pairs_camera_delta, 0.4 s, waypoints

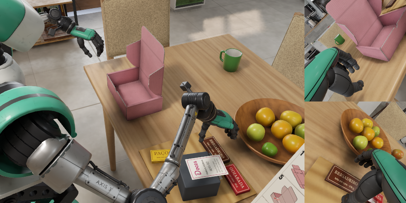R 211 113 1023, -2 75 66, 93 -22 28, 86, tips 15 -3 124, 21 97 126, 4 98 125, -12 98 121, -27 94 107. L -256 -210 1339, 28 76 59, -94 11 31, 26, tips 15 -26 124, 21 -67 125, 4 -68 126, -13 -68 122, -27 -70 109. Base. Camera 1591, 3 -76 -65

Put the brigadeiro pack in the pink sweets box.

R: position x=+6 y=+47 z=+39 rotation rx=+0.0 ry=+0.0 rz=-0.3 grip=-12 thumb thumb_x=+0 thumb_y=+8 thumb_z=+1 index index_x=+0 index_y=-6 index_z=+0 middle middle_x=+0 middle_y=-7 middle_z=+0 ring ring_x=+0 ring_y=-8 ring_z=+0 little little_x=+0 little_y=-2 little_z=+1 | L: position x=+0 y=+0 z=+0 rotation rx=+0.0 ry=-0.4 rz=-0.3 grip=-1 thumb thumb_x=+0 thumb_y=+0 thumb_z=+0 index index_x=+0 index_y=+1 index_z=+0 middle middle_x=+0 middle_y=+0 middle_z=+0 ring ring_x=+0 ring_y=-1 ring_z=+0 little little_x=+0 little_y=-1 little_z=+1 | base forward=+0 left=+0 turn_left=+0.0
